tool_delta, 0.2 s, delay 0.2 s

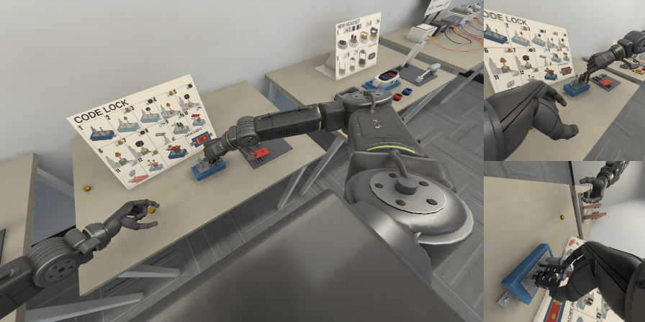R -110 514 377, -29 82 49, -85 1 -53, 28, tips 13 11 105, 13 64 106, 6 38 53, -9 36 47, -18 35 43. L -254 495 150, 75 64 15, 19 0 -98, 25, tips 13 -14 104, 13 -66 106, 5 -36 62, -9 -34 56, -18 -33 50. Base. Camera 619, 0 83 57, 100 0 0

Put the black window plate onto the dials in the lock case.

R503500503500500500485t501516498i502484497m500500500r500500500l500500500 L500500500500500500501t500500500m500500500r500500499l500500500 B500500500
